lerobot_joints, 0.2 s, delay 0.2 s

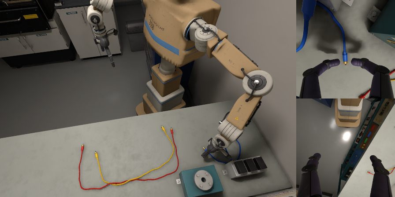R joints 121 -13 -108 60 -84 38 70, 409 -28 330, 0 0 -100, 0 100 0, 126, tips 0 -74 146, 0 74 147. L joints 72 93 -117 82 -45 10 -89, 163 634 27, 0 -6 -100, 99 16 -1, 25, tips 0 21 130, 0 -21 131. Torso joints 653. Base. Camera 561 694 941, -27 -49 -83, -86 52 -3
{"right_j1.pos": 120.7, "right_j2.pos": -12.7, "right_j3.pos": -108.1, "right_j4.pos": 60.0, "right_j5.pos": -84.5, "right_j6.pos": 38.0, "right_j7.pos": 69.7, "right_grip.pos": 100, "right_thumb_x.pos": 0.0, "right_thumb_y.pos": -74.4, "right_thumb_z.pos": 146.1, "right_index_x.pos": 0.0, "right_index_y.pos": 73.6, "right_index_z.pos": 146.7, "left_j1.pos": 72.2, "left_j2.pos": 92.7, "left_j3.pos": -117.4, "left_j4.pos": 81.9, "left_j5.pos": -45.1, "left_j6.pos": 9.7, "left_j7.pos": -89.0, "left_grip.pos": 20, "left_thumb_x.pos": 0.0, "left_thumb_y.pos": 21.0, "left_thumb_z.pos": 129.7, "left_index_x.pos": 0.0, "left_index_y.pos": -20.9, "left_index_z.pos": 130.7, "t1.pos": 652.8, "forward.pos": 0.0, "left.pos": 0.0, "turn_left.pos": 0.0}

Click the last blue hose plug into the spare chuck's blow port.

{"right_j1.pos": 120.7, "right_j2.pos": -12.6, "right_j3.pos": -108.0, "right_j4.pos": 60.2, "right_j5.pos": -84.5, "right_j6.pos": 37.9, "right_j7.pos": 69.8, "right_grip.pos": 100, "right_thumb_x.pos": 0.0, "right_thumb_y.pos": -74.4, "right_thumb_z.pos": 146.1, "right_index_x.pos": 0.0, "right_index_y.pos": 73.6, "right_index_z.pos": 146.8, "left_j1.pos": 67.5, "left_j2.pos": 88.3, "left_j3.pos": -121.4, "left_j4.pos": 79.0, "left_j5.pos": -36.0, "left_j6.pos": 11.0, "left_j7.pos": -84.6, "left_grip.pos": 20, "left_thumb_x.pos": 0.0, "left_thumb_y.pos": 21.1, "left_thumb_z.pos": 129.7, "left_index_x.pos": 0.0, "left_index_y.pos": -21.2, "left_index_z.pos": 130.6, "t1.pos": 652.8, "forward.pos": -0.1, "left.pos": 0.1, "turn_left.pos": 0.0}
